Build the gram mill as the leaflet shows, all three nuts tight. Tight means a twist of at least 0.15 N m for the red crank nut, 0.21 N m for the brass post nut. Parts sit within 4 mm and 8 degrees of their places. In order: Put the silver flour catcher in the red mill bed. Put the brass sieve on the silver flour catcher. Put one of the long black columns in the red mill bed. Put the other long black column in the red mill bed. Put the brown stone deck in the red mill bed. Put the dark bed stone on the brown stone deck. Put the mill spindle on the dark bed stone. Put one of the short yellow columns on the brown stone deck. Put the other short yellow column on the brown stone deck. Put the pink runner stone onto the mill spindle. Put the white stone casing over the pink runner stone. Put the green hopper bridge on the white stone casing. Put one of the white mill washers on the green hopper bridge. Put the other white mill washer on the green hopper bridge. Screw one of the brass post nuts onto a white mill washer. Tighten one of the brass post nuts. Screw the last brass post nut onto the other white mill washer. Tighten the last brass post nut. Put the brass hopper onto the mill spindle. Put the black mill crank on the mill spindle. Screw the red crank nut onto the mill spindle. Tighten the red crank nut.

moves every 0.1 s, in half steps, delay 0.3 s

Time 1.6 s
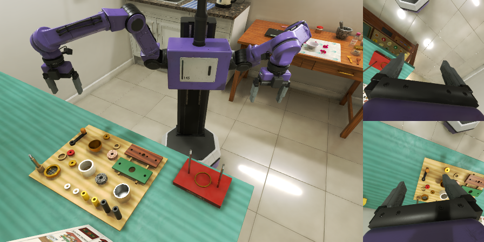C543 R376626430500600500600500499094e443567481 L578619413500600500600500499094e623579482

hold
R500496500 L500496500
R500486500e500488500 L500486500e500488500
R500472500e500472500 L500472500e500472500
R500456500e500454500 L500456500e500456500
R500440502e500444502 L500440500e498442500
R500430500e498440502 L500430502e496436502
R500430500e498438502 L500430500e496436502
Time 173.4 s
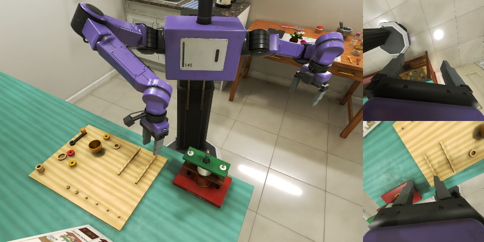C543 R466641368486598488436500577052e418554428 L621623423500600500550500413094e650606492

R408532510504526496500
R408532510504526496500
R408532510504526496500e453530533
R408530510502528496500e453532535
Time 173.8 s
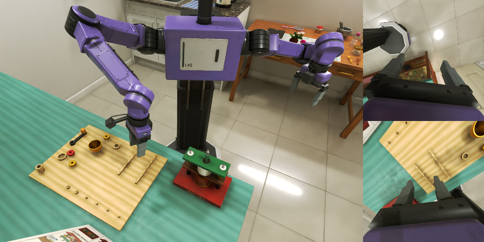C543 R453645370487599491447500585052e410557433 L621623423500600500550500413094e650606492

R410532510502528496500
R408532512502528496500
R410532512502526494500
R408532512502526494500
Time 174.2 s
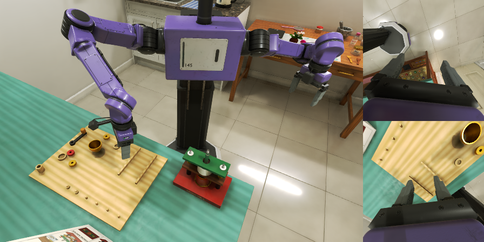C543 R439650371488599495459500591052e403562438 L621623423500600500550500413094e650606492

R410532510502526494500
R408532510502526494500e471534531
R410532510502526494500e473534531
R410532510502526494500e475534529
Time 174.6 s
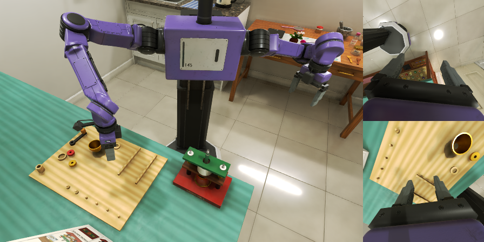C543 R427654372490599497470500595052e399565442 L621623423500600500550500413094e650606492

R410532510502528496500e477532529
R408532510502528496500
R408532510500528496500
R408530510500526494500
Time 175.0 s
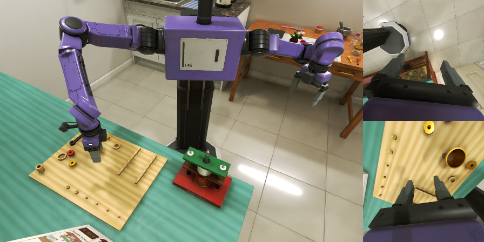C543 R414659374494600499483500599052e395570447 L621622423500600500550500413094e650606492

R410532510500526494500
R410532510500526494500
R410532508500526496500
R418528508500524496500
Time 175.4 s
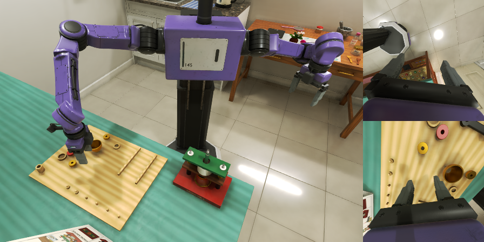C543 R399664375497600500499500600052e391575451 L621623423500600500550500413094e650606492

R428524508498522496500
R450516505
hold
R488504500500504500500
